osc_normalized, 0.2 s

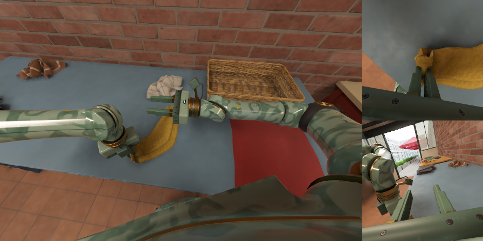R 452 1 199, 34 94 0, 94 -34 -1, 44. L 372 126 48, -1 1 -100, 27 -96 -1, 7. Base. Head -15 55. Camera 162 -19 499, 55 -15 -82, -26 -97 0

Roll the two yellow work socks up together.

[0.000, 0.000, 0.000, 0.000, 0.000, 0.000, 0.20, 0.016, -0.016, 0.111, 0.000, -0.004, 0.071, 0.87, 0.000, 0.000, 0.000, 0.000, 0.000]
